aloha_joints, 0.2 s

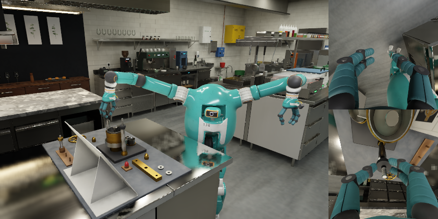R joints 127 100 -116 62 98 -100 11, 362 -676 233, -4 -17 -98, 87 -49 4, 24, tips 0 -21 145, 12 19 146, -12 21 147. L joints 128 99 -104 109 -65 96 -42, 364 385 217, -1 0 -100, 27 -96 0, 40, tips 0 29 145, 12 -28 146, -12 -28 146. Torso joints 485. Base. Camera 1593 -232 658, -95 -7 -30, -8 100 0
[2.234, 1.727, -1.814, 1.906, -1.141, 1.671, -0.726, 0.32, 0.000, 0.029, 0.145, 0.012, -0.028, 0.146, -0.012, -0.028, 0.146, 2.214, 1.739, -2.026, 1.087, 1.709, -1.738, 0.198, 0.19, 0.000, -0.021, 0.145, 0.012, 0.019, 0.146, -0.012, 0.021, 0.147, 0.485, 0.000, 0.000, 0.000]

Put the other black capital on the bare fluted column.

[2.234, 1.727, -1.814, 1.906, -1.141, 1.671, -0.726, 0.32, 0.000, 0.029, 0.145, 0.012, -0.028, 0.146, -0.012, -0.028, 0.146, 2.196, 1.749, -2.027, 1.110, 1.714, -1.715, 0.209, 0.07, 0.000, -0.003, 0.138, 0.012, 0.006, 0.141, -0.012, 0.005, 0.142, 0.485, 0.000, 0.000, 0.000]
